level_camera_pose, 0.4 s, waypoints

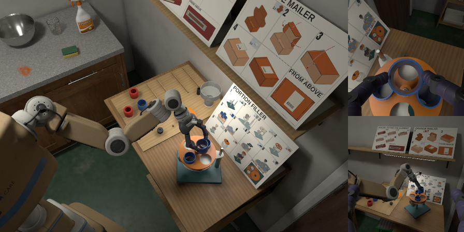R -380 685 180, 61 7 79, 79 -1 -61, 126, tips 0 -74 146, 0 74 147. L 113 1026 576, 50 79 -36, -58 0 -81, 43, tips 0 30 145, 0 -30 146. Base. Camera 1289, 0 82 57, 100 0 0
R405671295561507579579499439126t500500500i500500500 L528757394550579464442500419043t500500500i500500500 B500500500

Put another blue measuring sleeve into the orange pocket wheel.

L533768389546578458432500426029t500472489i500538484
